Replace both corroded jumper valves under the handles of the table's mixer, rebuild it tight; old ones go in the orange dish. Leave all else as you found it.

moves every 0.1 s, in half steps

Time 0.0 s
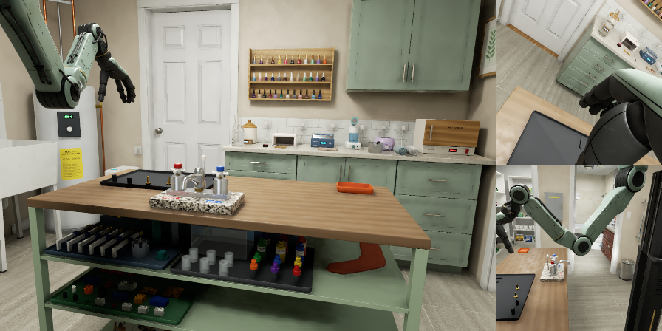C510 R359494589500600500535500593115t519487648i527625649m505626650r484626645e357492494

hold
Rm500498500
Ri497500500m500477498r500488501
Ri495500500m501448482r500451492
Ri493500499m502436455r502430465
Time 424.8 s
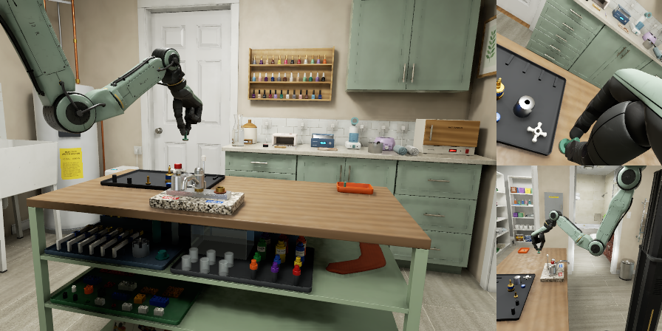C510 R442522543500600499547500588000t519542648i522565650m508554576r487552567e386507455

R445502551501522502500
R469500529503512500500
hold
hold
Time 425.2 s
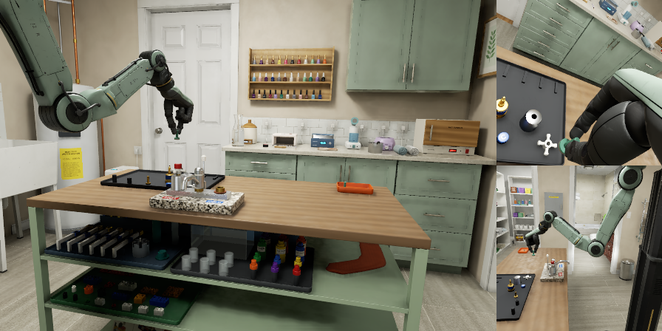C510 R434522550500600500556500583000t519542648i522565650m508554576r487552567e383507457

hold
hold
B500500498
B500500495
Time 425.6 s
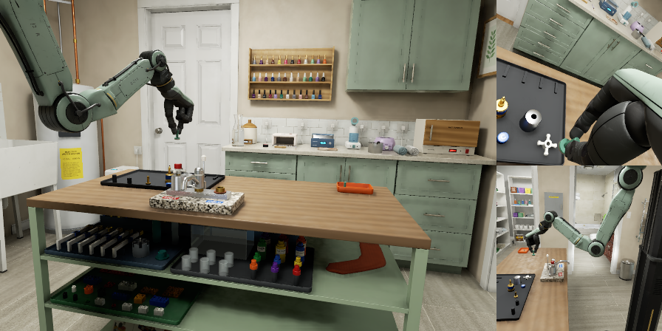C510 R434522550500600501556500583000t519542648i522565650m508554576r487552567e383507457

B500500490
B500500486
B500500483
Rt503509498i501490497 B500500479
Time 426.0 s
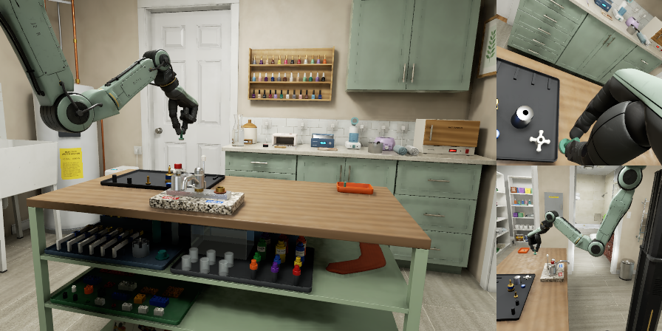C510 R440522547500600501559500580000t519542648i522565650m508554576r487552567e385507456

R500500500 B500500475
B500500472
B500500469
R502500499 B500500465
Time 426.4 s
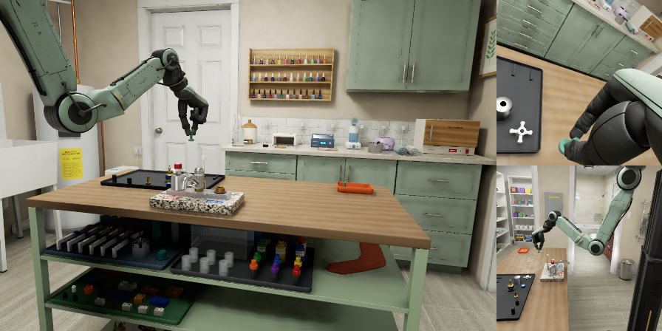C510 R451522539500600501566500575000t520542649i522565651m508554576r487552567e389507454

B500500461
B500500458
B500500455
B500500453
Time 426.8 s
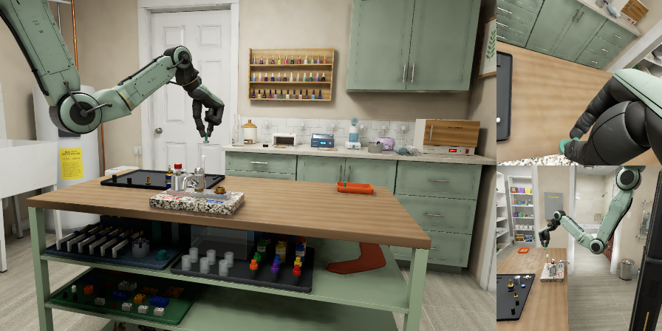C510 R465522528500600501574500568000t520542649i522565651m508554576r487552567e394507449

R500500500498502499500 B500500450
B500500447
R500500500500500500500 B500500444
B500500442
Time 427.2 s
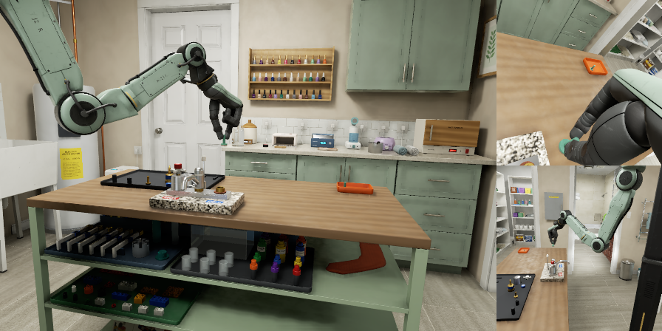C510 R482523510500600500584500555000t520542649i522565651m508554576r487552567e400507443

B500500440
B500500437
B500500436
R499498497t501509497 B500500434
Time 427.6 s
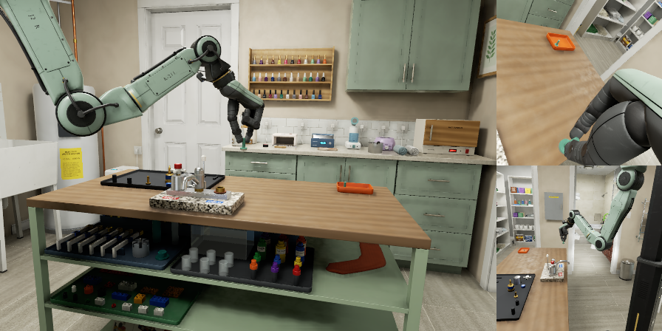C510 R499523485500600500592500538000t520542649i522565651m508554576r487552567e405507434

B500500433
R500500500 B500500432
B500500431
B500500429
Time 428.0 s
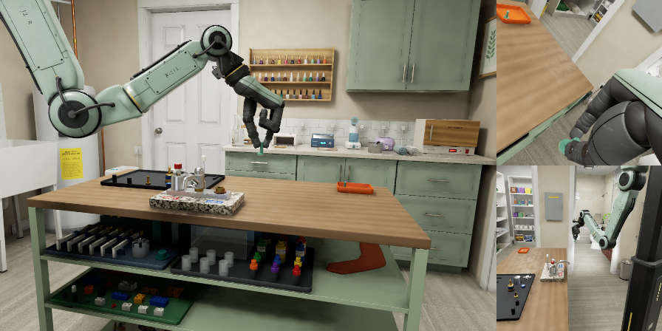C510 R512522450500600500599500516000t520543648i522565651m508554576r487552567e409507423

B500500429
B500500429
B500500428
B500500428
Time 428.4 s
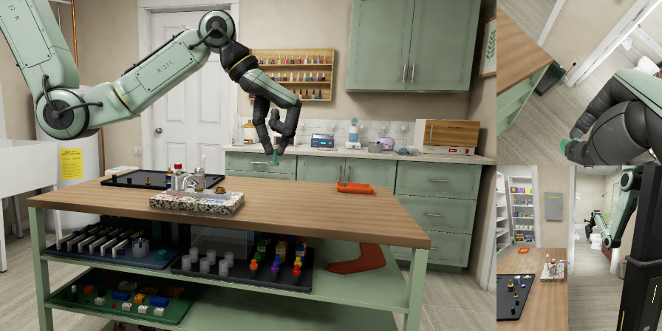C510 R517522415500600500600500494000t520543648i522565651m508554576r487552567e411507412

B500500429
B500500429
B500500430
B500500430
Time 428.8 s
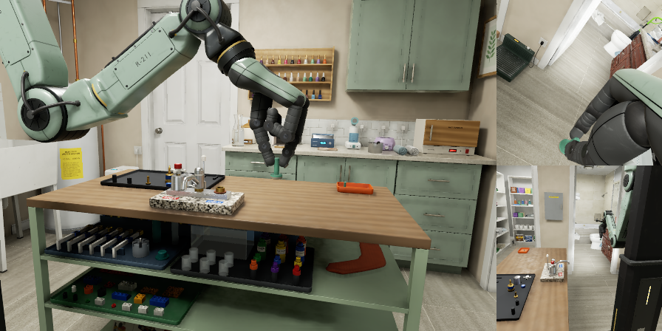C510 R514522380500600500596500472000t520543648i522565651m508554576r487552567e410507400

B500500432
B500500433
B500500434
B500500435
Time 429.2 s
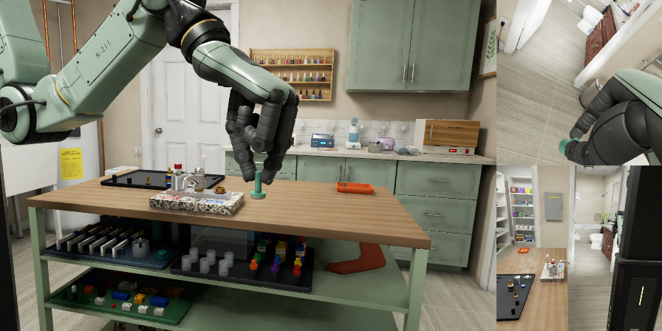C510 R505522348500600500588500453000t520543648i522565651m508554576r487552567e407507389

B500500438
B500500440
B500500442
B500500444
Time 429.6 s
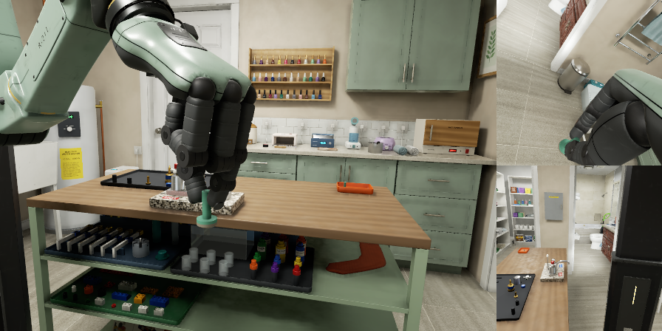C510 R491522322500600500578500437000t520543648i522565651m508554576r487552567e403507380

B500500446
B500500449
B500500452
B500500455
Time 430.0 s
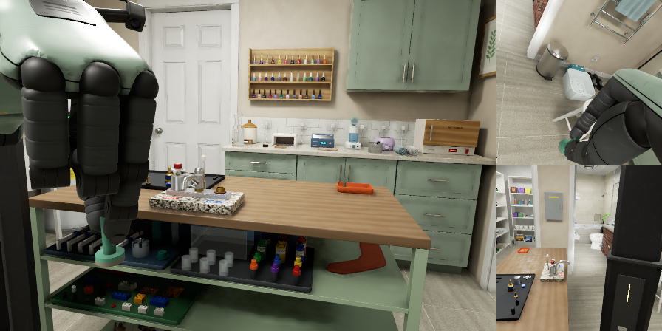C510 R475522302500600500567500426000t520543648i522565651m508554576r487552567e397507373

B500500458
B500500461
R500500503 B500500464
B500500468
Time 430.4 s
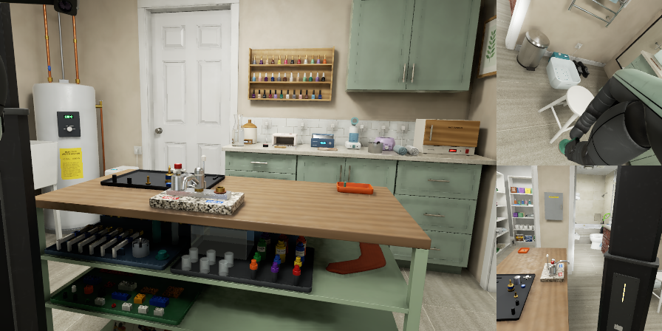C510 R461523288500600500558500418000t520543648i522565651m508554576r487552567e393507369

B500500472
B500500475
B500500478
B500500482
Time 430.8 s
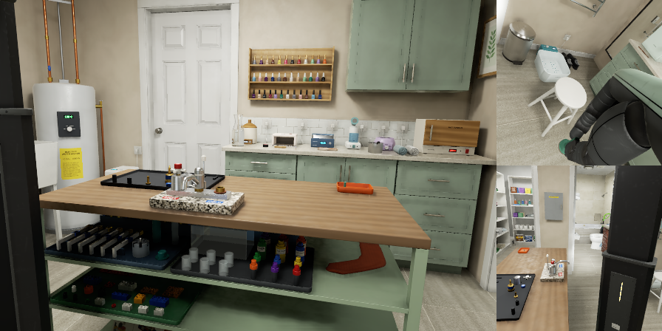C510 R453523281500600500552500414000t520543648i522565651m508554576r487552567e389507366

R502498501 B500500486
B500500490
R502500501 B500500494
hold
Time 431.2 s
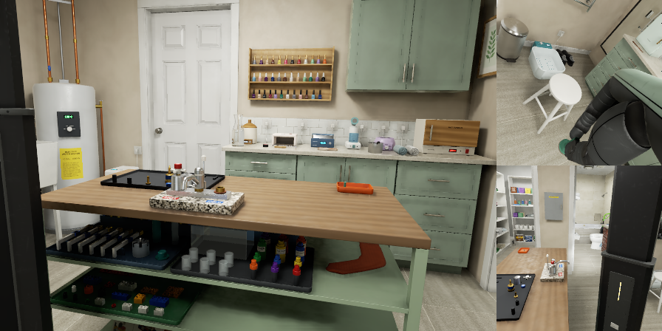C510 R448522278500600500548500412000t520543648i522565651m508554576r487552567e388507365

hold
hold
B501500501
B504500505
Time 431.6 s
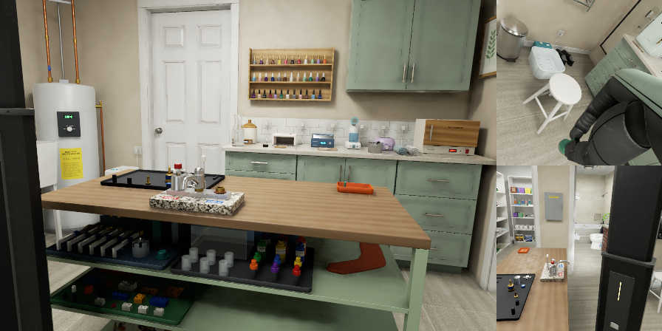C510 R448522278500600500548500412000t520543648i522565651m508554576r487552567e388507365

B509500510
B514500516
B518500522
B522501527
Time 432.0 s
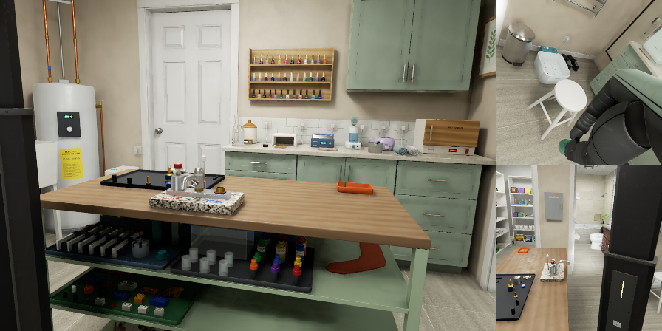C510 R459523278500600500553500415000t520543648i522565651m508554576r487552567e393507362

R502500501 B527501532
B531501535
R503500499 B535501539
B538502544
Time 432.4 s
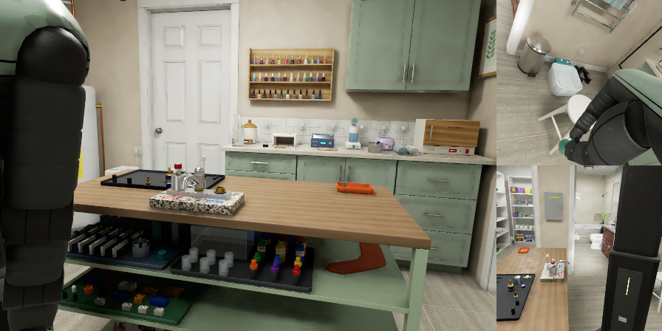C510 R483522280500600500562499422000t520543648i522565651m508554576r487552567e407507357

R503502500 B542502549
B545502552
R502500501 B549502555
Rt501508498i502489496 B551503559
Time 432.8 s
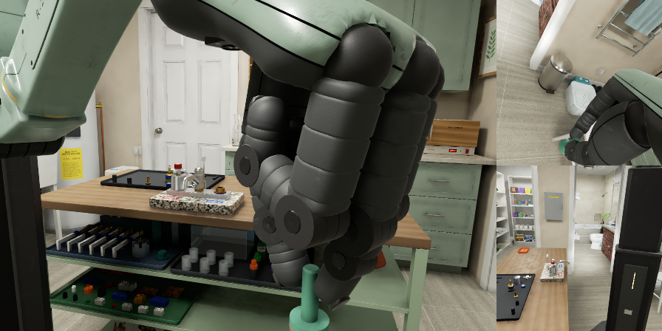C510 R516522287500600500574500433000t520543648i522565651m508554576r487552567e428507351

R503500500 B553503562
B555503563
B557504565
B558504568
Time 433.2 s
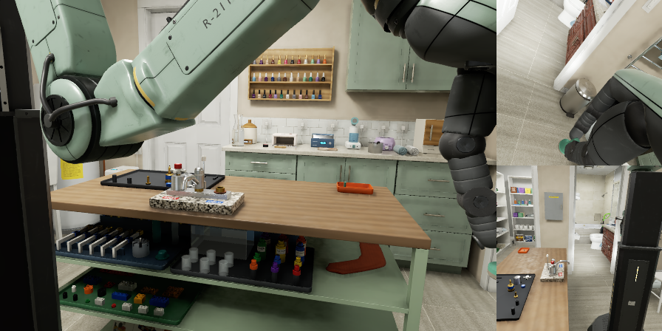C510 R555522304500600500586500449000t520542649i522565650m508554576r487552567e455507348

B559504567
B560504567
B560504569
B560504569
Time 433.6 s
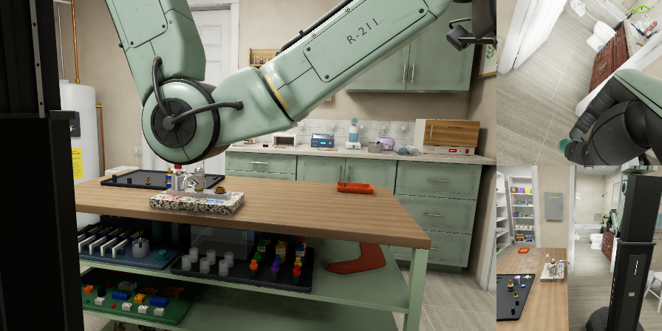C510 R591522329500600500595500469000t520542649i522565650m508554576r487552567e484507352

B560504568
B559504567
B557504566
B556504564
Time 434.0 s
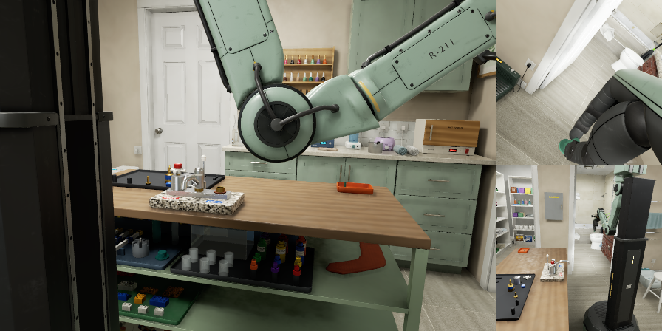C510 R621523361500600500599500489000t520542649i522565650m508554576r487552567e512507361

B554504562
B552504559
B550503555
B547503552
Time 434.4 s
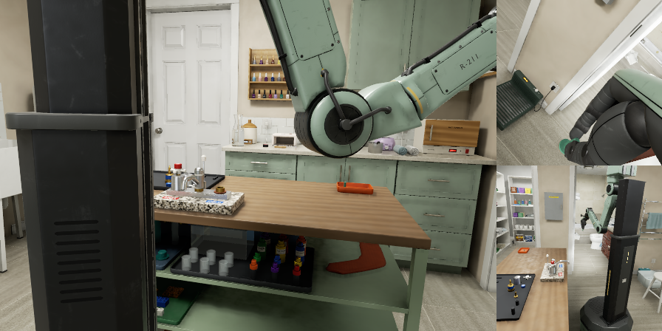C510 R641523393500600500600500507000t520542649i522565650m508554576r487552567e534507374

B544503550
B540503546
B537502540
B532502535
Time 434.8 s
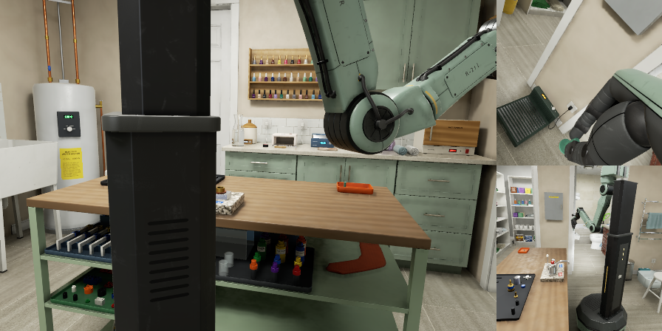C510 R652523421500600500598500521000t520542649i522565650m508554576r487552567e550507387

R498498498 B529502531
B525502525
B520501518
R499500498 B515501514
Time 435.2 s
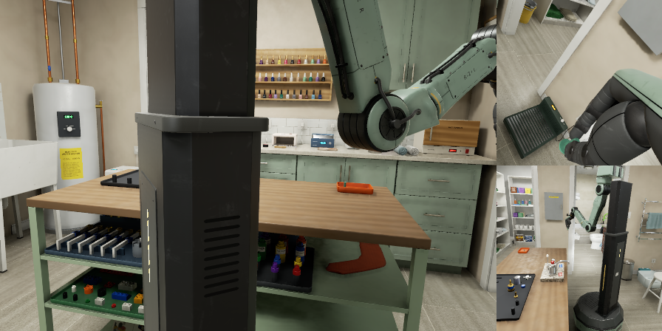C510 R657523438500600500596500529000t520542649i522565650m508554576r487552567e559507396

R499498496 B511501511
B507501507
hold
hold
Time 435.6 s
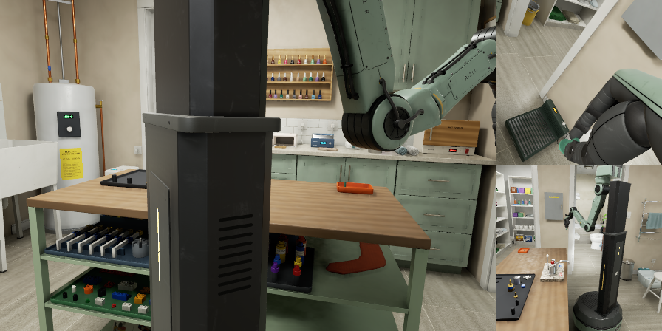C510 R659523440500600500595500531000t520542649i522565650m508554576r487552567e561507398

hold
hold
hold
hold
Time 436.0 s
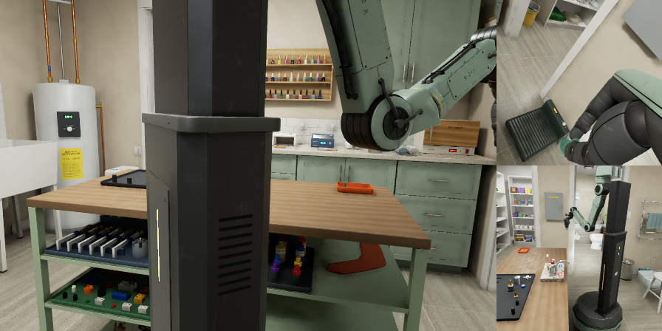C510 R658522441500600500595500531000t520542649i522565650m508554576r487552567e561507398

hold
hold
R497500503
R491502520500496500500
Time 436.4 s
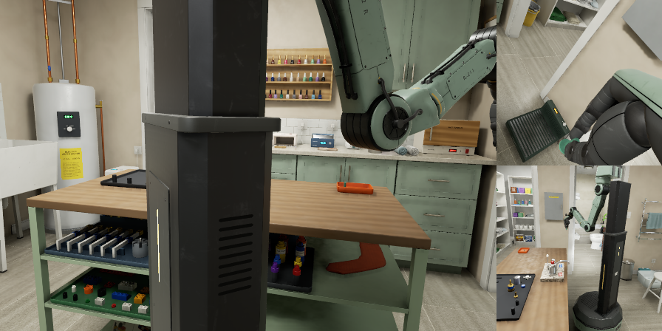C510 R658523442500600500595500531000t520542649i522565650m508554576r487552567e561507399

R484506543501492498500
R476512568501488498500
R468516587501486498500
R465514596501484496500
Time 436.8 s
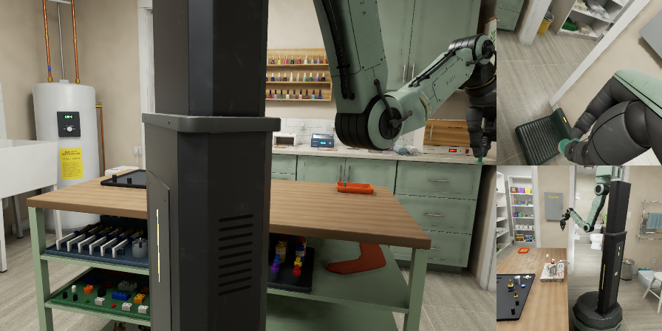C510 R652525458502600500592498540000t520542649i522565650m508554576r487552567e559507402

R462514599503484497500t502510497i501491497
R462516599503482497500
R464516600503482497500
R464516600503484497500
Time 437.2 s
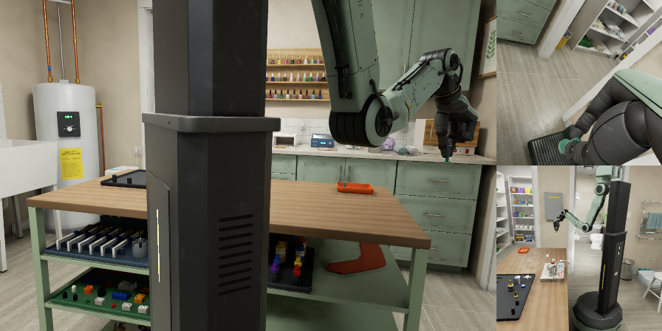C510 R645528477504600502586496550000t520542648i522565650m508554576r487552567e557506408

R464516602505484497500
R462516601505482497500
R462516599503482497500
R464516600503482497500
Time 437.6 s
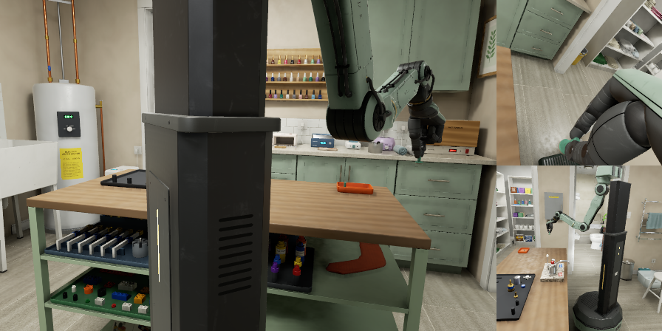C510 R636532502506600504578493562000t520543648i522565650m508554576r487552567e557504415

R464516600505482497500
R464516600505484497500
R464516600505484497500
R464514600506482495500
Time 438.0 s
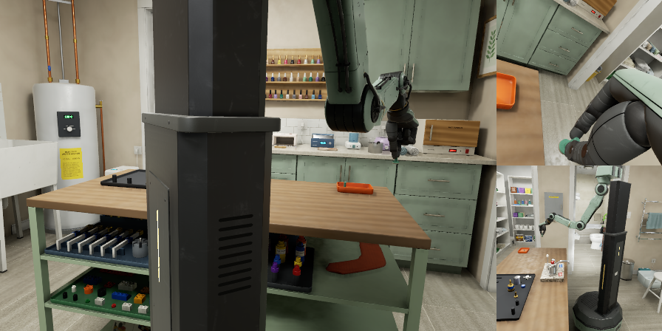C510 R628536524507599507569490572000t520543648i522565650m508554576r487552567e558501425

R465514598506482495500
R465514598505482497500
R466516600505484497500
R466516600505484497500
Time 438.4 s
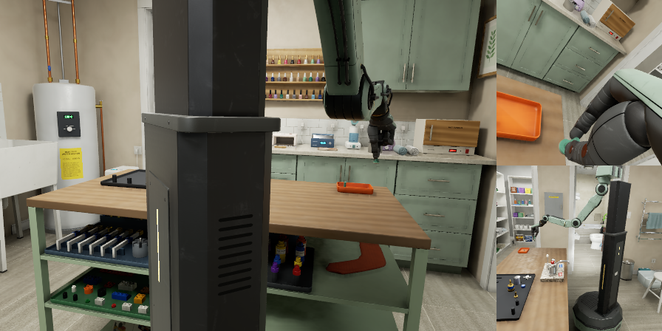C510 R621539544508599510560487579000t520543648i522565651m508554576r487552567e559494437

R465514598505482497500
R469512591504484499500
R472512581504486499500
R477508566505488497500
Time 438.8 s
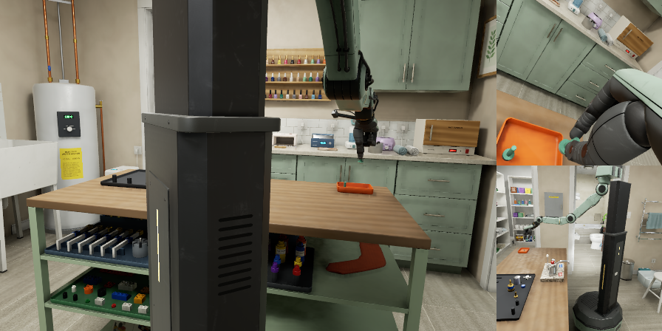C510 R613543566508599513549484586000t520543648i522565651m508554576r487552567e561482451

R484506550504492499500
R493502529
R499500510503498499500
hold
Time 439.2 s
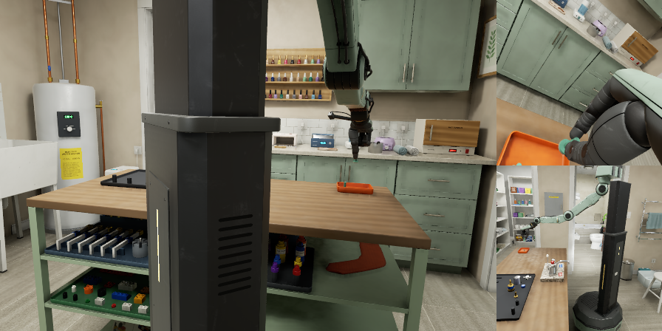C510 R611544572508599515546483587000t520543648i522565651m508554576r487552567e562476457

hold
hold
Rt502508497i502489496
hold
R503500499
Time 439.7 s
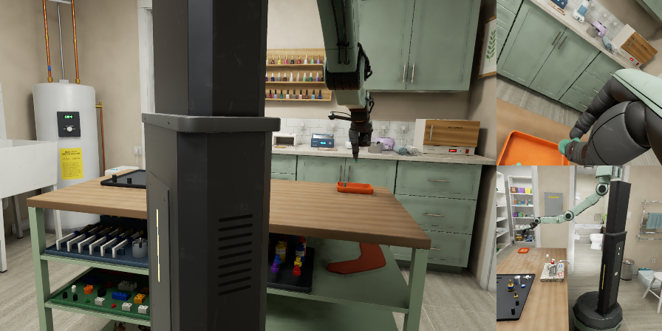C510 R611544572509598516546482587000t520542648i522565650m508554576r487552567e562476457

hold
hold
hold
R500502500
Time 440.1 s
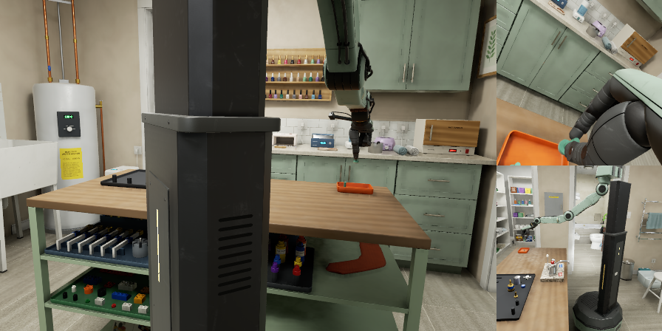C510 R611544571508598516546482587000t520542648i522564650m508554576r487552567e562476457

R500512500e501510503
R500528500e501526503
R500544500e501536503
R500548500e501536503
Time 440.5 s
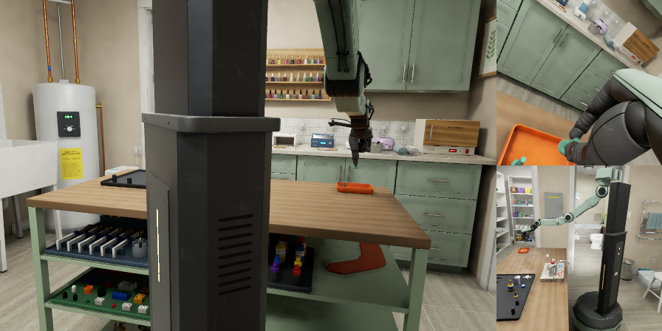C510 R611551571508598515546482587000t520542648i522564650m508554576r487552567e562480457

R500542500e501536503
R500534500e500538500
R500534500e500538500
R500536500e500538500
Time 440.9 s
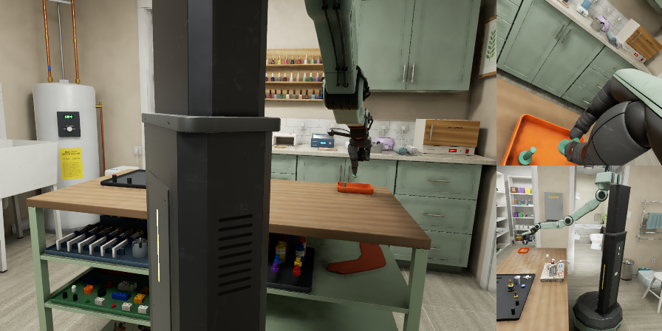C510 R611559571508598516546482587000t520542648i522564650m508554576r487552567e562488458

R500532500e500540500
R500522500e499542497
Re499524497
hold
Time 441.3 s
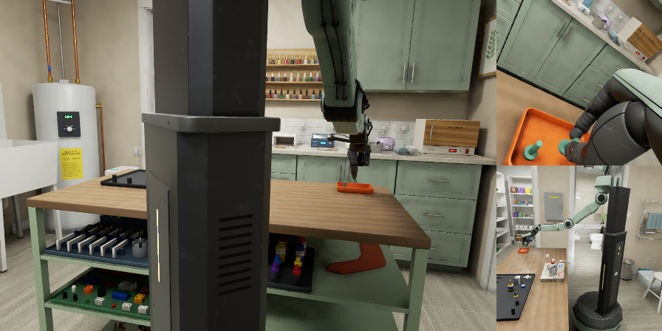C510 R611564572509598516546482587000t520542648i522564650m508554576r487552567e562496457

hold
hold
hold
R502524501499500502500
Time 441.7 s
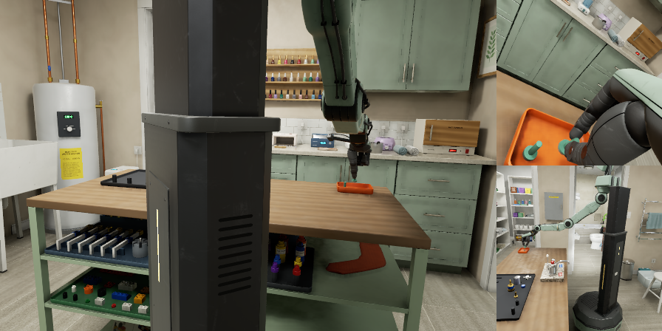C510 R611564572508598516546482587000t520542648i522564650m508554576r487552567e562496457

R501544503
R500542500
R500528500
R500514500
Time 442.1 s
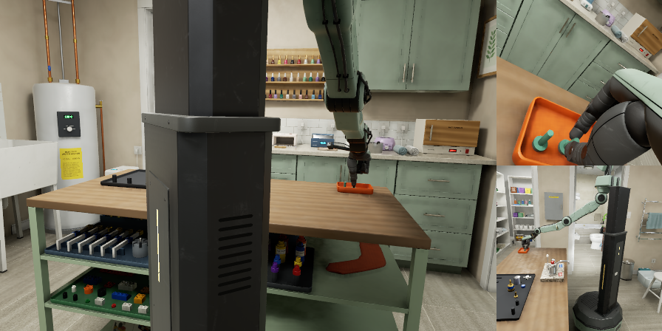C510 R611572572508599515546483587000t520542648i522564650m508554576r487552567e564490461

R500504500
hold
hold
Rt501507499i501493498
R501500498500502500500t500502499i500498499
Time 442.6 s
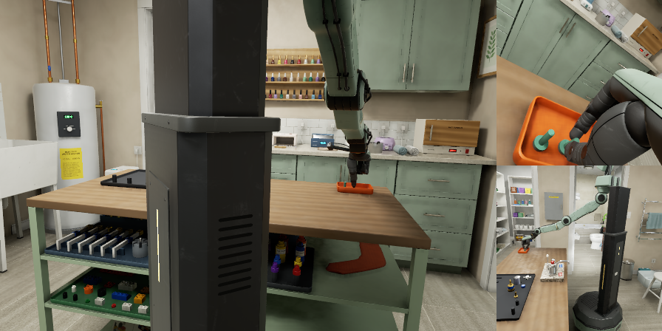C510 R611573572508599515546483587000t520542648i522565650m508554576r487552567e564489462

Rt500499500i500501500
R498500499
R499498502500502500500t500499500
R500498500i500501500
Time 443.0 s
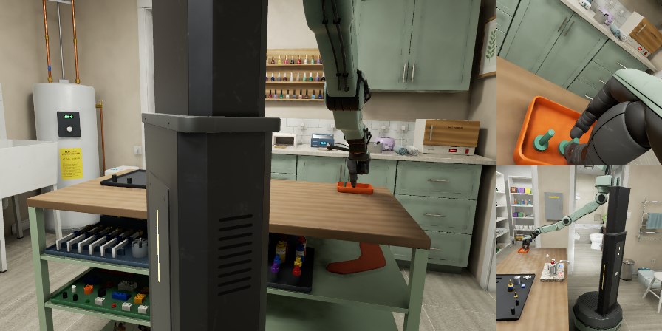C510 R611572572508599515547483586001t520540648i522566650m508554576r487552567e564489462

R500494500500498500500t501497500i500503500
R499490497t501493500i499509499m500499503r500499504
R501490498500498500500t500493500i498511499m500500505r500498506
Ri498509500m500497507r500499506
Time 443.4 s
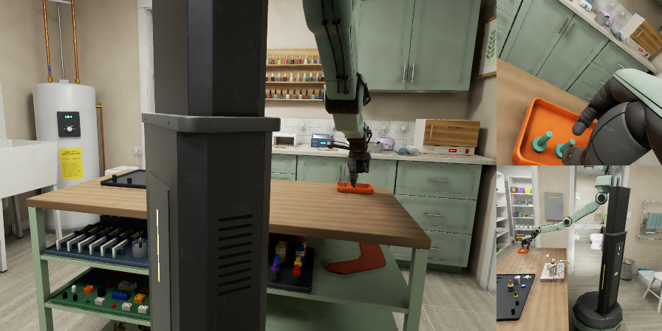C510 R611571571508599515546483587010t520534648i521573649m508553579r487550571e563491460

Rt499499501m500499508r500499507
Rt500501501m500501505r500499506
Rt500502500m500502504r500499505
R500490500m500500503e498494499
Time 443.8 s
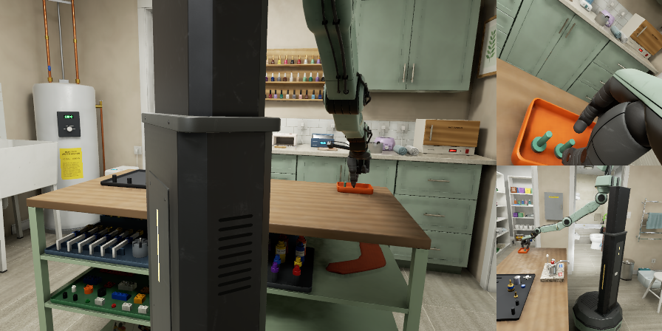C510 R611571571508599515546483587013t520534649i520578650m508553586r487549579e563491460

R500476500m500500503e498478499
R500460500e499468497
R498450499m500500502e495470494
R498452499e497468495
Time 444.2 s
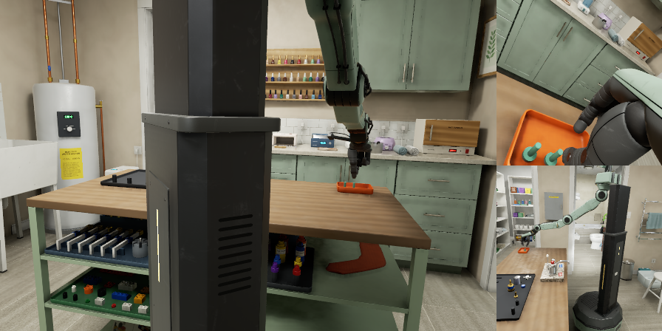C510 R611563572508599515546483587012t520534648i520578650m508552589r487549579e563486460

R500460500e500462500
R500464500e500462500
R500464500e500462500
R500466500e500460500
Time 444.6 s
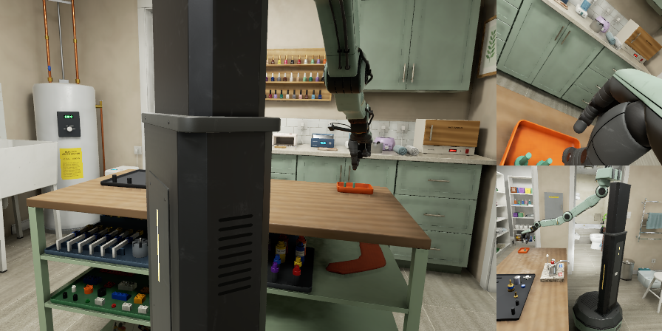C510 R611554572508599515546483587012t520534648i520578650m508552590r487549579e563478459

R501474498e503454505
Re503466505
R500498500
hold
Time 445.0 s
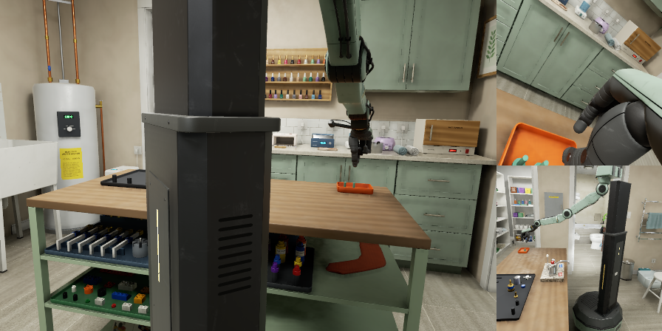C510 R611551571508599515546483587012t520534648i520578650m508552590r487549579e563471460

hold
hold
R504494482500502500500
R508488467500504500500
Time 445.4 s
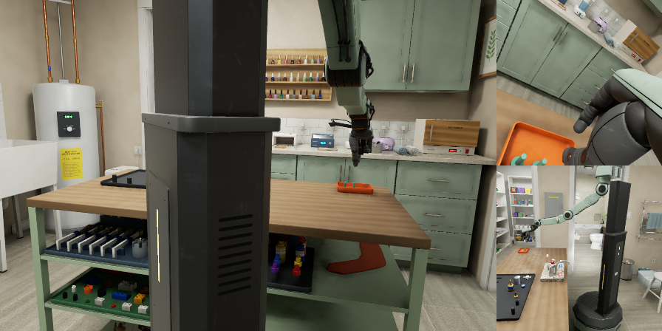C510 R612550569508599515547483587012t520534648i520578650m508552590r487549579e563474458

R511486453497506501500
R513482445497508501500
R515484438497508501500
R520480431495510503500
